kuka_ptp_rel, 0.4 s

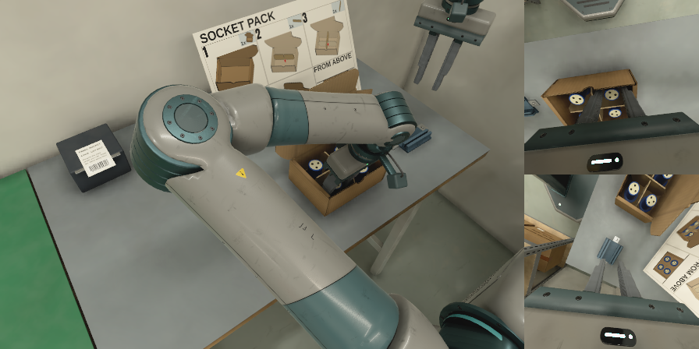R joints 130 46 -102 112 -59 96 -46, 493 -236 182, 0 0 -100, 94 35 0, 30. L joints 119 21 -102 132 95 -76 109, 455 44 41, 26 0 -96, -1 100 0, 43. Torso joints 526. Base. Camera 136 455 694, 52 -36 -78, -56 -83 0

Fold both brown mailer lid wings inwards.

L: PTP_REL {A1 3.74, A2 2.63, A3 4.71, A4 -3.64, A5 8.55, A6 -3.17, A7 -10.67}
